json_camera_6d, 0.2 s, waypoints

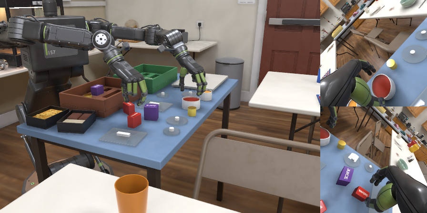R -92 -22 1010, 0 95 32, 87 16 -47, 39, tips 15 20 125, 24 73 125, 6 74 125, -10 41 66, -22 39 59. L 125 -67 1188, 1 94 34, -76 -21 62, 69, tips 15 -5 125, 24 -89 126, 6 -88 125, -10 -40 66, -21 -39 59. Base. Camera 417, -1 -94 -34
{"right": {"position": [-0.092, -0.022, 1.010], "rotation": [0.501, -0.281, 0.819, 0.866, 0.162, -0.474], "gripper": 0.039, "thumb": [0.015, 0.020, 0.125], "index": [0.024, 0.073, 0.125], "middle": [0.006, 0.074, 0.125], "ring": [-0.010, 0.041, 0.066], "little": [-0.022, 0.039, 0.059]}, "left": {"position": [0.125, -0.067, 1.188], "rotation": [-0.652, 0.258, -0.713, -0.758, -0.214, 0.616], "gripper": 0.069, "thumb": [0.015, -0.005, 0.125], "index": [0.024, -0.089, 0.126], "middle": [0.006, -0.088, 0.125], "ring": [-0.010, -0.040, 0.066], "little": [-0.021, -0.039, 0.059]}, "base": [0.000, 0.000, 0.000]}

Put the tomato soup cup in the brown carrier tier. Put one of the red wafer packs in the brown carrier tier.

{"right": {"position": [-0.091, -0.011, 1.017], "rotation": [0.500, -0.282, 0.819, 0.866, 0.163, -0.473], "gripper": 0.039, "thumb": [0.015, 0.020, 0.125], "index": [0.024, 0.073, 0.125], "middle": [0.006, 0.074, 0.125], "ring": [-0.010, 0.041, 0.066], "little": [-0.021, 0.039, 0.059]}, "left": {"position": [0.126, -0.057, 1.192], "rotation": [-0.655, 0.260, -0.709, -0.755, -0.213, 0.620], "gripper": 0.076, "thumb": [0.015, 0.001, 0.125], "index": [0.024, -0.094, 0.126], "middle": [0.006, -0.094, 0.125], "ring": [-0.010, -0.040, 0.066], "little": [-0.021, -0.039, 0.059]}, "base": [0.000, 0.000, 0.000]}
